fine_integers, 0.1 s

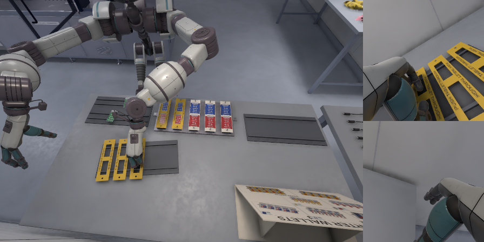R 949 -356 160, 0 0 -100, 86 -51 0, 119, tips 21 -14 152, 30 130 154, 6 130 154. L 957 15 14, 6 -1 -100, -100 4 -6, 13, tips 24 -34 134, 26 -82 135, 9 -54 93. Base. Camera 1284 214 761, -57 2 -82, 8 100 -3
94877,-35609,15959,-27247,-15611,73,11900,2128,-1365,15189,2995,12964,15358,574,13030,15450,95704,1511,1373,-21447,22390,-733,1314,2396,-3427,13361,2577,-8151,13544,891,-5411,9310,0,0,0

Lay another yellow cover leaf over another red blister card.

94814,-35632,15961,-27246,-15607,73,11900,2124,-1353,15192,2996,12954,15362,572,13023,15453,95672,1518,1158,-21411,22361,-819,1353,2402,-3430,13362,2579,-8153,13540,893,-5415,9235,-13,14,-1
